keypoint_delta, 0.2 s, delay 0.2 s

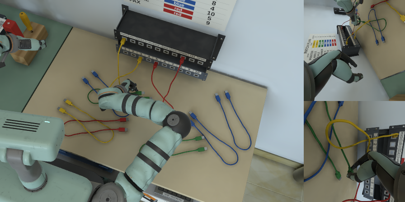R -29 1148 574, 61 79 2, -3 0 100, 4, tips 13 27 104, 13 50 106, 6 37 55. L -403 974 692, 1 74 67, -100 0 1, 13, tips 13 -21 104, 13 -58 105, 6 -36 62. Base. Camera 1219, 3 91 42, 100 -3 0

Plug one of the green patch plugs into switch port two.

R480452472488502568472502555t501511497i502489496m500501497 L501500500504500500495500500t500500500i500500500m500500500 B500500500
